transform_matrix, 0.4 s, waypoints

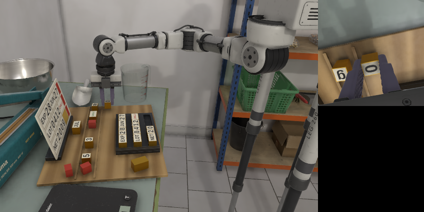R 724 -223 45, 1 1 -100, -100 0 -1, 24. Base. Camera 669 707 521, -14 -87 -47, -99 14 3
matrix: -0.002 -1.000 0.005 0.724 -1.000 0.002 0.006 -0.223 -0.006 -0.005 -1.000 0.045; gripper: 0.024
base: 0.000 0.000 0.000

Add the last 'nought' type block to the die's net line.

matrix: -0.003 -1.000 0.004 0.685 -1.000 0.003 0.007 -0.176 -0.007 -0.004 -1.000 0.081; gripper: 0.014
